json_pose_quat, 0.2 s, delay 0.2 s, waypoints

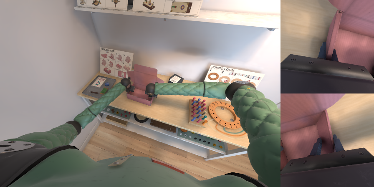R 731 -21 56, 42 -9 -90, -25 -97 -2, 37. L 789 198 25, 39 -9 -91, -23 -97 0, 9. Head 8 50. Camera 138 12 800, 63 9 -77, 14 -99 0
{"right": {"position": [0.731, -0.021, 0.056], "rotation": [0.017, 0.968, -0.126, 0.217], "gripper": 0.037}, "left": {"position": [0.789, 0.198, 0.025], "rotation": [0.024, 0.972, -0.114, 0.205], "gripper": 0.009}, "head": [0.138, 0.878]}

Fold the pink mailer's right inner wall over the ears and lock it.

{"right": {"position": [0.727, -0.025, 0.041], "rotation": [0.027, 0.969, -0.122, 0.213], "gripper": 0.031}, "left": {"position": [0.788, 0.197, 0.017], "rotation": [0.030, 0.969, -0.112, 0.217], "gripper": 0.008}}
